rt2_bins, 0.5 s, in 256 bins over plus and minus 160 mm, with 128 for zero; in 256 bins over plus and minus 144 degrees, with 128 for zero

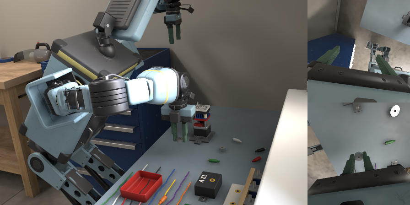R 467 -132 80, 0 0 -100, 100 -7 0, 25. L 309 417 342, 0 0 -100, 0 -100 0, 110. Base. Camera 783 -1174 599, -34 88 -33, 94 33 -9

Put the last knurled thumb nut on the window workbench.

0 127 119 81 128 128 119 210 128 128 128 128 128 128 0 128 128 128
